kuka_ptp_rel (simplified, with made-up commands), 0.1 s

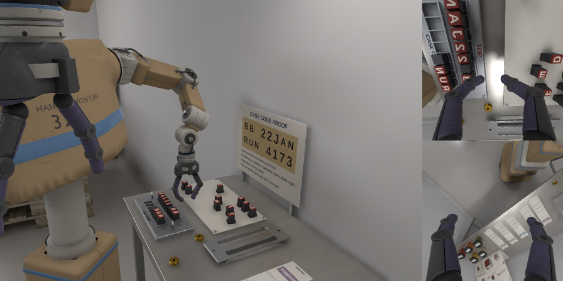R joints 160 36 -146 104 -77 48 46, 338 -371 481, 0 0 -100, 0 100 0, 126, tips 0 -74 146, 0 74 147. L joints 61 67 -105 122 -59 -30 1, 207 371 76, -1 1 -100, 74 68 0, 29, tips 0 23 146, 0 -23 146. Torso joints 704. Base. Camera 580 -618 630, -26 92 -30, 96 28 0

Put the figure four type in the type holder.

L: PTP_REL {A1 1.05, A2 -0.98, A3 1.10, A4 -5.02, A5 -0.37, A6 3.39, A7 -3.09}
L: GRIP(29.2)
